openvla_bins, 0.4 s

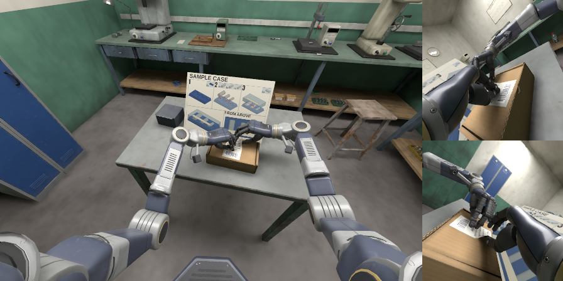R 129 -6 696, -65 42 64, -72 -60 -35, 22, tips 15 26 124, 24 63 125, 6 63 125, -10 40 66, -22 39 60. L 90 31 683, 56 44 70, -79 55 28, 0, tips 15 -48 121, 24 -46 124, 7 -49 124, -10 -41 59, -21 -41 54. Base. Camera 594, 0 -69 -73

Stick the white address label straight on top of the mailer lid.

128 128 127 128 128 128 79 128 128 129 128 128 128 128 128 128 128 128 128 128 128 128 128 128 128 128 128 128 0 126 137 130 130 123 130 127 124 130 128 128 128 128 129 128 128 128 128
